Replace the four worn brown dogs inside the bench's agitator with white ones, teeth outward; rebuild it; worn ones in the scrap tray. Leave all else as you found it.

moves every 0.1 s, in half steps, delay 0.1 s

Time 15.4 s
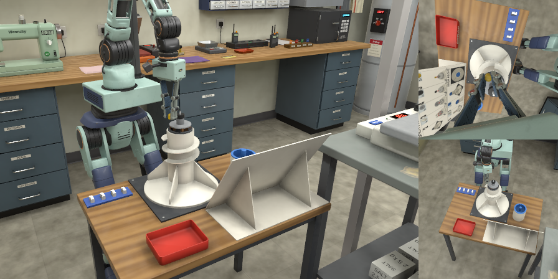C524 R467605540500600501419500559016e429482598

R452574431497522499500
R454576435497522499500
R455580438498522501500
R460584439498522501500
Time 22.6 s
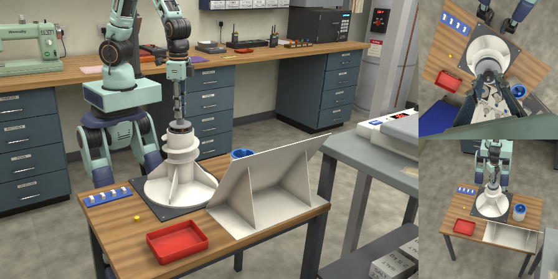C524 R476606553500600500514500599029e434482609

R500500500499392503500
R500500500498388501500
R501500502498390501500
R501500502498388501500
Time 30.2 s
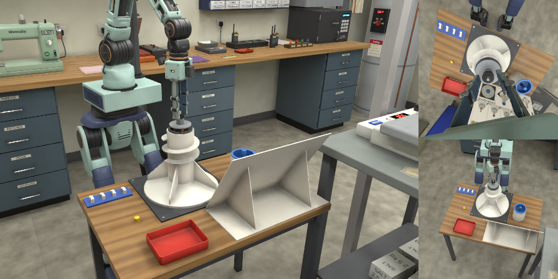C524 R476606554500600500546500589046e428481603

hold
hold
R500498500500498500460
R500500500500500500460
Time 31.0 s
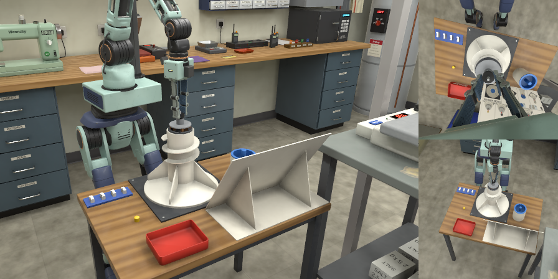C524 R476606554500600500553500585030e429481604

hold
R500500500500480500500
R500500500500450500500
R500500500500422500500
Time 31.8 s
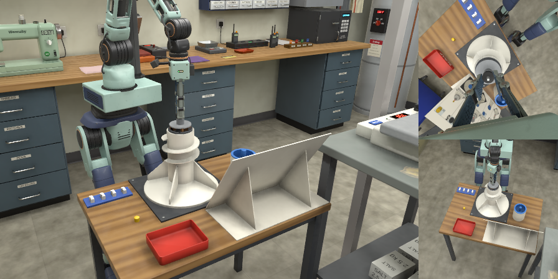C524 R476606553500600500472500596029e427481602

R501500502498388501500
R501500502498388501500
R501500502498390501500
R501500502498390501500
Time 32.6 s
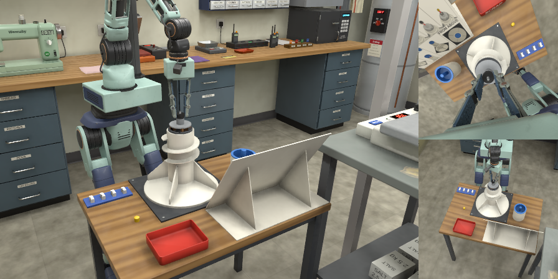C524 R476606553500600500407500463029e424481599

R501500502499390503500
R500500500499388503500
R500500500499388503500e488502486
R500500500499390503500
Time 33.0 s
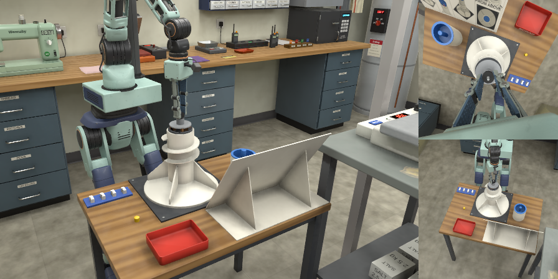C524 R476606553501600500465501406029e422481597

R500500500499388503500
R500500500498390501500
R500500500498388501500
R500500500498392501500
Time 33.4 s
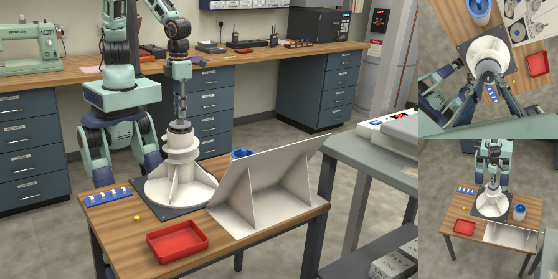C524 R476606553500600501546501411029e420482594

R500500500498390501500
R500500500498388501500
R500500500498388501500
R500500500498390501500
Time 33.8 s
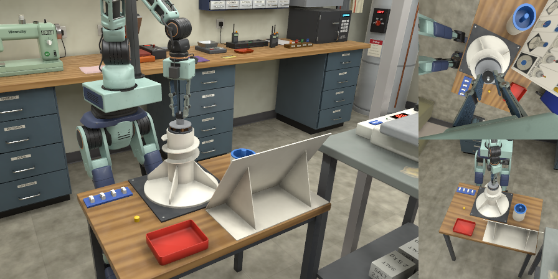C524 R476606553500600501597500475029e418483592

R500502500500392500500
R500502500500390500500e478508477
R500502500500390500500
R500502500500404500500e475510471
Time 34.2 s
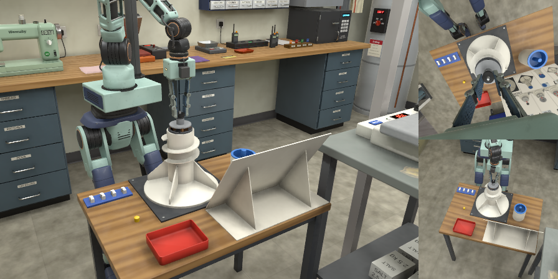C524 R476606553500600500583500555029e414484588

R501502502500422500500e466518460
R501502502500450500500e470518463
R501502502500480500500
hold
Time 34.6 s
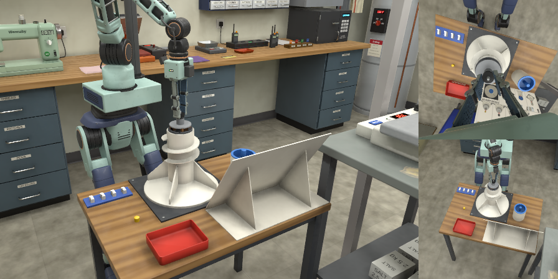C524 R476605553500600500548500588029e408487581

hold
R501502502500502500517
hold
hold
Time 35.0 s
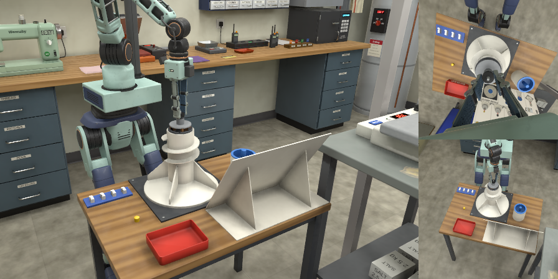C524 R476606554500600500547500588034e407487580

hold
R500500500500508500500e498502494
R500500500500534500500e495502493
R499500498500564500500
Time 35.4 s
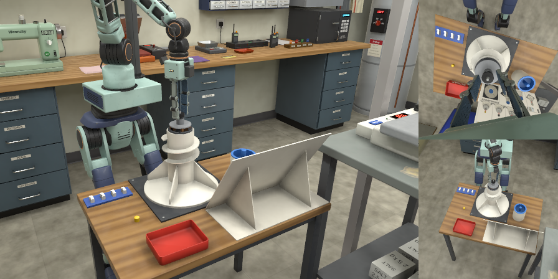C524 R476606554500600500552500585046e407487580

R499500498500588500500
R501500502500602500500
R500500500500608500500
R500498500499610498500
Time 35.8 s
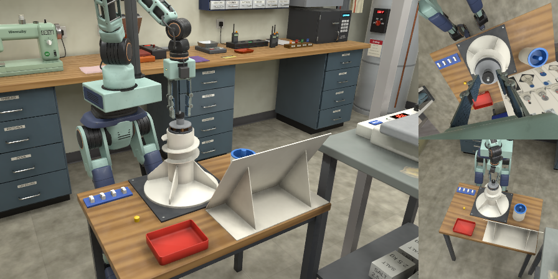C524 R476606554500600500594500533046e411485584

R500498500499608498500
R498500501500608500500
R500500500500610500500
R502500499500610500500
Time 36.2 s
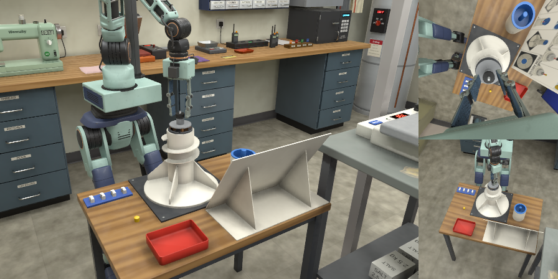C524 R476606554500600500588500452046e415483590

R500500500500610500500
R499500498499610498500
R500498500499610498500
R500498500500610500500
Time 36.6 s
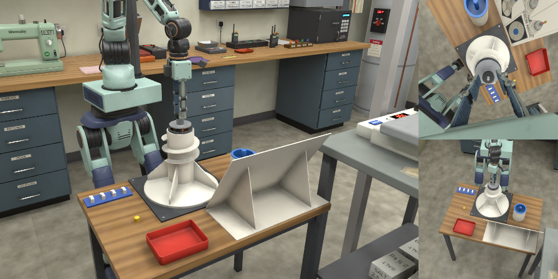C524 R476606553500600500523500403046e419482593

R500500500502610499500
R500502500502608499500
R500500500500612500500
R500500500500610500500
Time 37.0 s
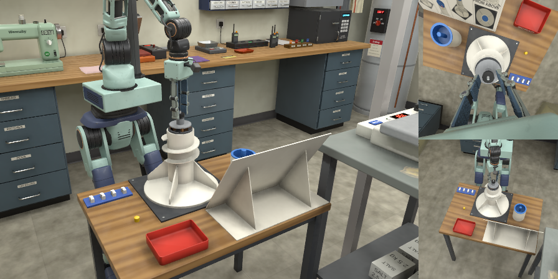C524 R476606554500600500444500417046e421482596

R500500500499610498500
R500500500500610500500
R500500500500612500500
R500500500500610500500
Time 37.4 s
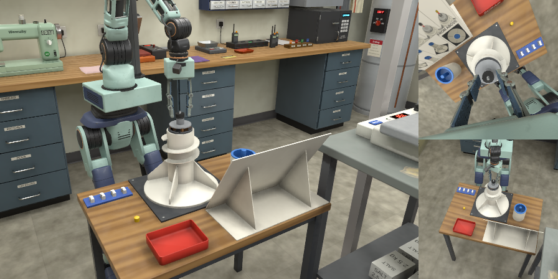C524 R476606554500600500401500486046e423481598

R500500500499610498500
R500500500499610498500
R500500500500610500500
R500500500500610500500
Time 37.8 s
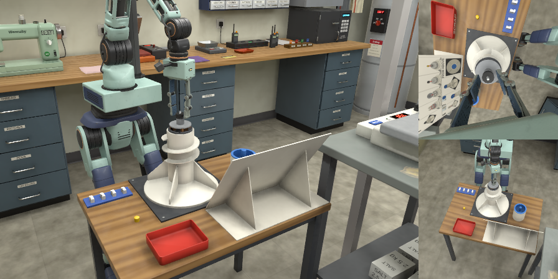C524 R476606554500600500423500564046e425481600

R500500500499612498500
R500500500499610498500
R500498500502610499500
R500500500502606499500e501500502
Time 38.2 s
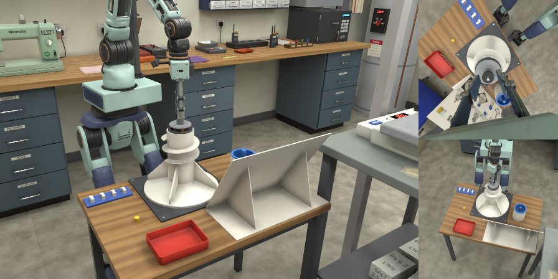C524 R476606554500600500496500600046e426481602

R500500500500588500500
R500500500500568500500
R500500500500536500500
R500500500
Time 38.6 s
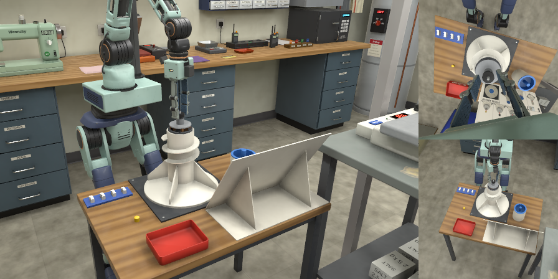C524 R476606554500600500552500585046e427481602

hold
hold
R500500500500498500460
R500500500500500500460
R500500500500500500460
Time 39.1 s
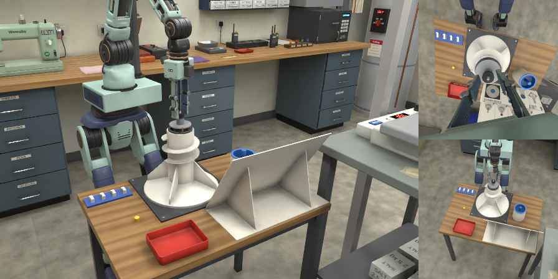C524 R476606554500600500553500585046e427481602

R500500500500500500461
hold
hold
R500500500500492500500
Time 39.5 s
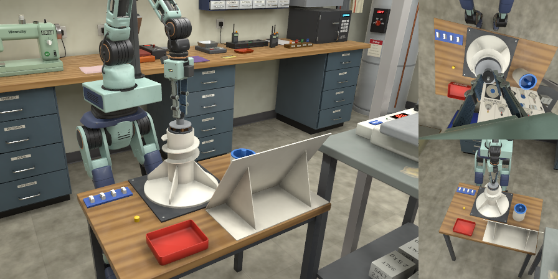C524 R476606553500600500553500585030e427481602

R500500500500466500500
R500500500500436500500
R500500500498412501500
R500500500498396501500
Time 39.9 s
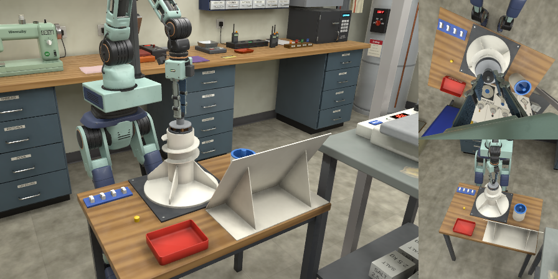C524 R476606553500600500531500595029e427481602

R500500500500392500500
R500500500500390500500
R500500500498390501500
R500500500499390503500
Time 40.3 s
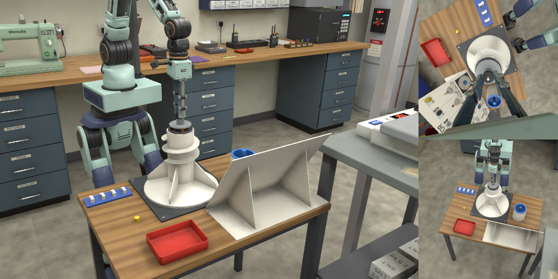C524 R476606553500600500452500588029e425481601

R500500500499392503500
R500500500500390500500
R500500500500390500500
R500500500498390501500e488502487
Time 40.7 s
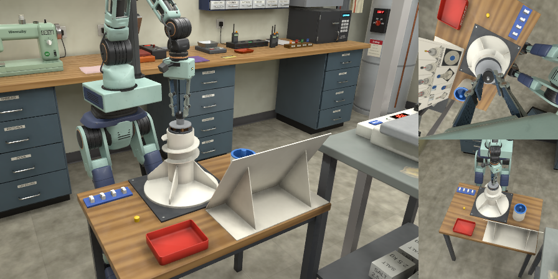C524 R476605553500600500403500524029e424481600

R500500500499388503500
R500500500501390502500
R500500500501390502500
R500502500499392503500
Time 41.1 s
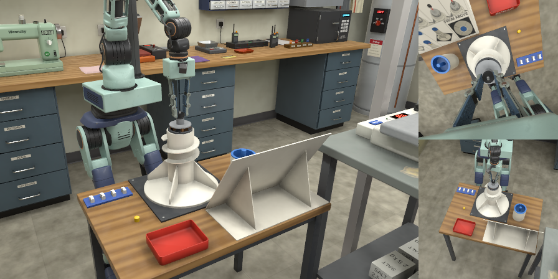C524 R476605553500600500417501444029e422481597

R500502500499392503500
R498502501499390503500
R498502501498388501500
R498502501498390501500
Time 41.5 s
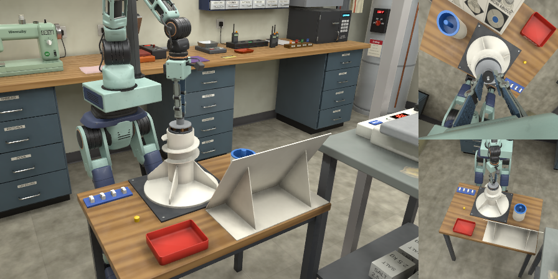C524 R476605553501600501485501401029e420482595

R500502500498388501500
R500502500498388501500
R500502500496390502500e485504484
R498502501498390501500
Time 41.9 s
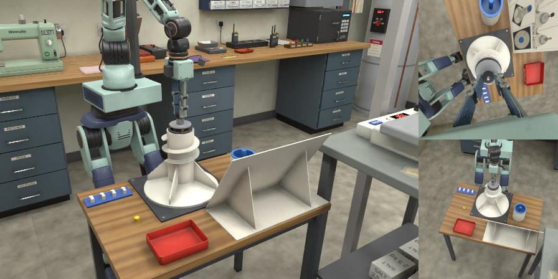C524 R476605553500600501563501423029e418482593

R498502501498388501500
R498502501498388501500
R500502500500390500500
R500502500500390500500
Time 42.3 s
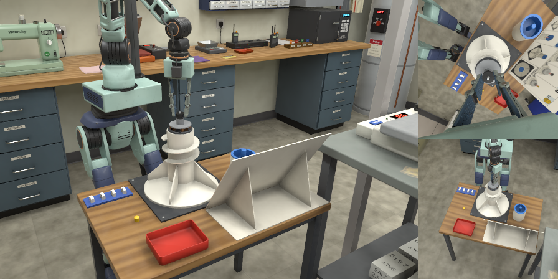C524 R476605553500600500600500495029e414483589

R500502500500388500500
R500502500500396500500e473514466
R498504501500412500500e466522453
R500504500500434500500e462528449
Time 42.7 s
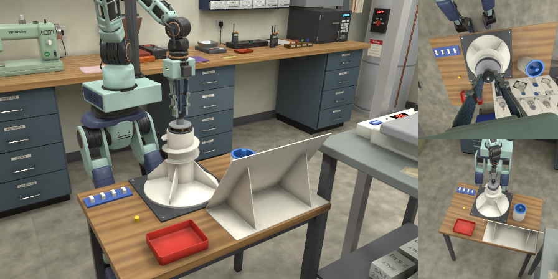C524 R476605553500600500572500570029e409486583

R500504500500464500500
hold
hold
R500500500500500500500
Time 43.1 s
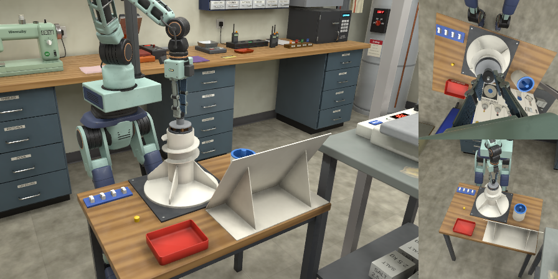C524 R476605553500600500547500588029e404489577

hold
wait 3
R500500500500500500517
hold
hold
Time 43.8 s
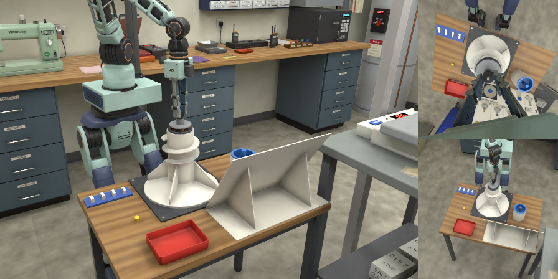C524 R476605553500600500546500589031e404489577

hold
hold
hold
R500502500500518500500e498504494
R500502500500544500500e500502496
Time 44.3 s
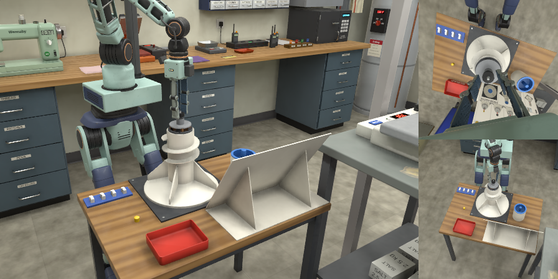C524 R476605553500600500546500589046e404489577

R500502500500572500500
R501502502500594500500
R501500502500606500500e535478544
R500498500500612500500
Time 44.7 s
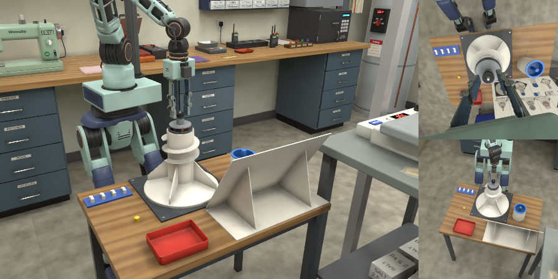C524 R476606553500600500583500556046e407487579

R499498498499610498500
R499500498499610498500
R500500500500608500500
R500498500500610500500
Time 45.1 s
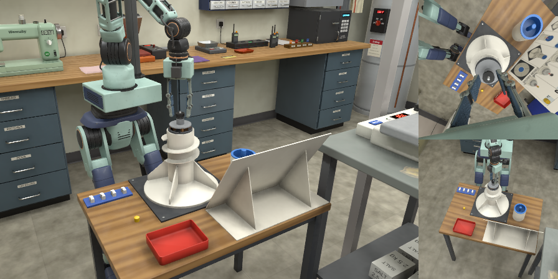C524 R476605553500600500597500476046e413484588

R500500500500610500500
R500500500500610500500
R502500499499610498500
R500500500499610498500
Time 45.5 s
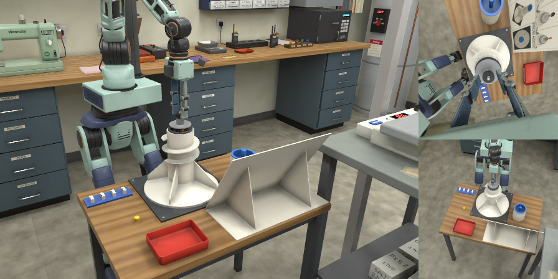C524 R476605553500600500547500412046e417482592

R498500501502612499500
R500500500502610499500
R500500500500610500500
R501500502500610500500
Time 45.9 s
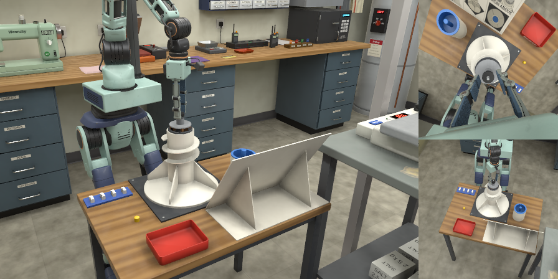C524 R476605553500600500466500406046e420482595

R500500500500608500500
R500500500499610498500
R500498500499610498500
R500498500500610500500
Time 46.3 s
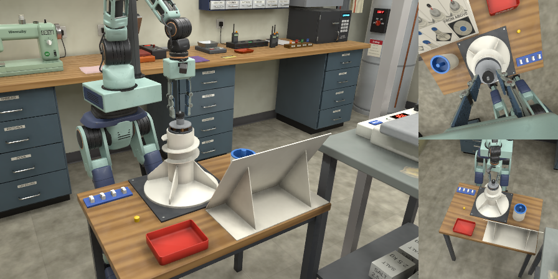C524 R476605553500600500407500462046e422481598

R500500500502610499500
R500502500500610500500
R500500500500608500500e503500501
R500500500499608498500
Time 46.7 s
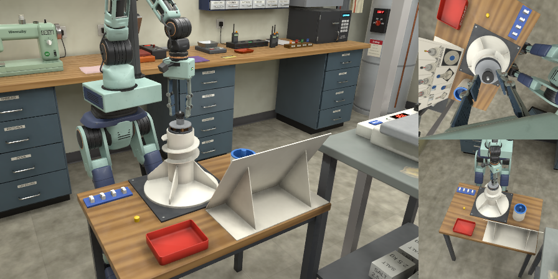C524 R476605554500600500410500543046e424481599

R500500500499610498500
R501500502500612500500
R500500500500610500500
R500500500499610498500
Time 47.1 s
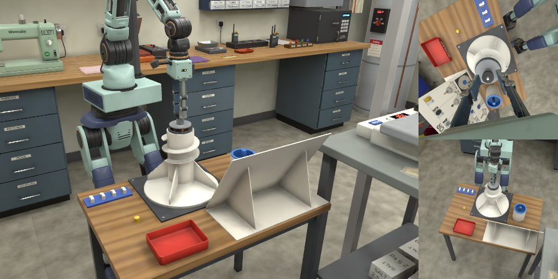C524 R476605554500600500471500596046e425481600

R500500500499600498500
R500500500500584500500
R502500499500558500500
R500500500500526500500
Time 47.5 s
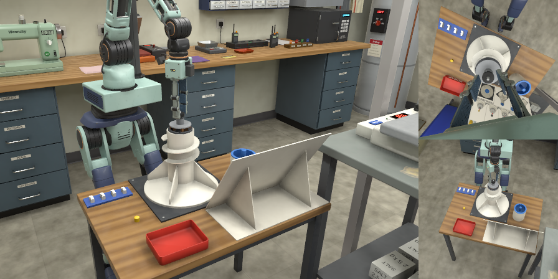C524 R476605554500600500543500590046e426481602

hold
hold
hold
R500500500500500500460
R500500500500500500460
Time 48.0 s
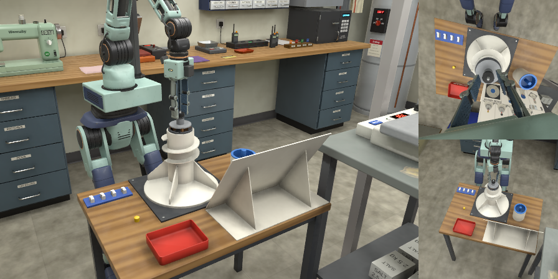C524 R476605554500600500553500585046e427481602

R500500500500500500460
R500500500500500500463
hold
hold
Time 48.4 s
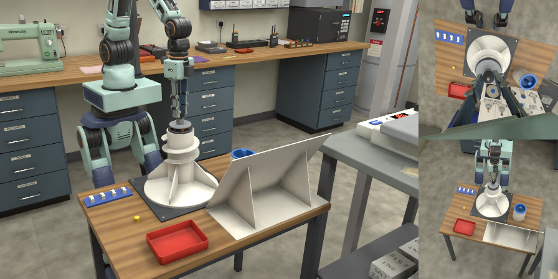C524 R476605554500600500553500585030e427481602

R500500500500482500500
R500498500500452500500
R500498500500424500500
R500498500500404500500
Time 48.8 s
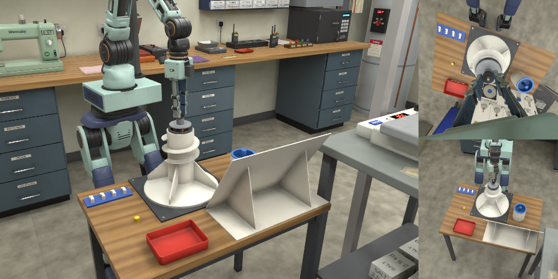C524 R476605554500600500539500592029e426481602

R502498499500394500500
R500498500501390502500
R501498502500390500500
R501498502500390500500
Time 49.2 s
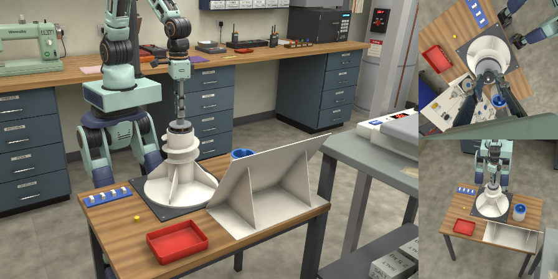C524 R476605553500600500464500593029e425481601

R500498500500392500500e489500489
R500496500500388500500
R500496500498390501500
R500496500498390501500
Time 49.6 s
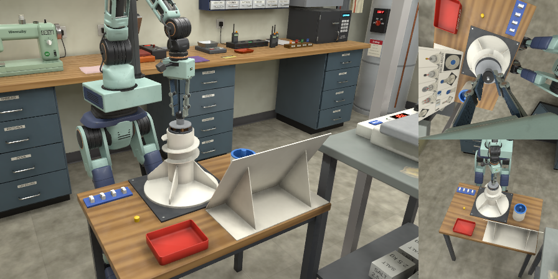C524 R476605553500600500407500536029e423481599

R500496500498390501500
R500496500499388503500
R500496500499388503500
R498496501501390502500
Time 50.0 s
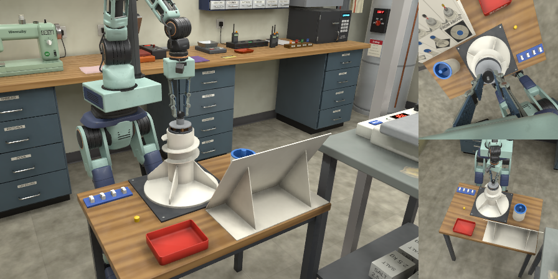C524 R476605553500600500411500455029e422481597

R498496501499388503500e487502488
R498496501499388503500
R498496501499388503500
R498494501498388501500
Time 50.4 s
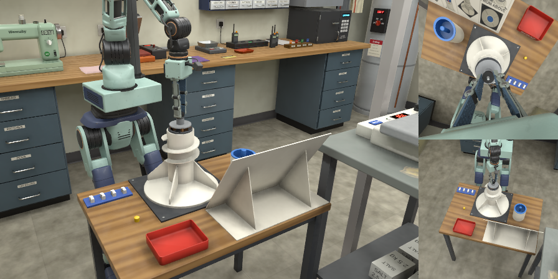C524 R476605553500600500473500404029e419482595

R498494501498390501500
R498494501498390501500
R498494501498390501500
R498494501498390501500
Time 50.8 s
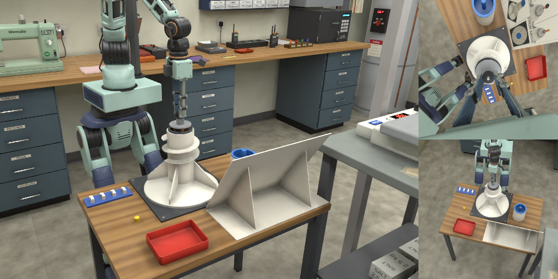C524 R476605553500600501554500416029e417482592

R498494501498392501500e480504482
R498494501498390501500
R498494501498390501500
R498494501498388501500
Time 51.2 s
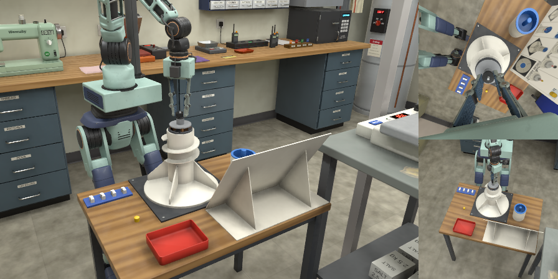C524 R476605553500600501598500483029e413484588

R500494500500388500500
R500494500500390500500
R498494501500398500500e466520464
R499494503500412500500e452536440
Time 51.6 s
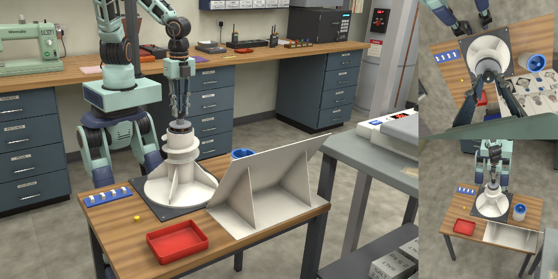C524 R476605553500600500578500562029e408486582

R501494502500438500500e454538441
R500498500500474500500
hold
hold
